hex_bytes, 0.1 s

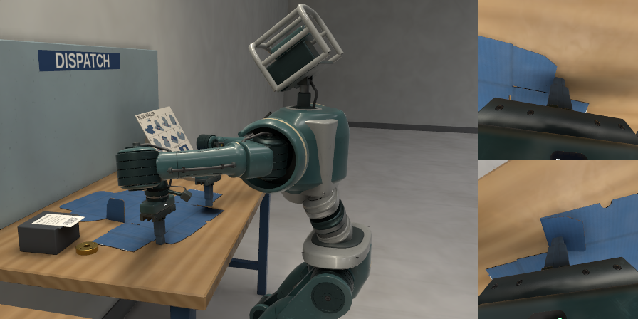R -95 486 1410, 4 100 -8, -39 -6 -92, 0. L -214 502 1127, 5 100 -3, -38 -1 -93, 0. Base. Camera 515, 0 23 97, 100 -2 0

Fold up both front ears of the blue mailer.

7FC8058408167EA7FDFFF8017ED800800800800FFF800800800
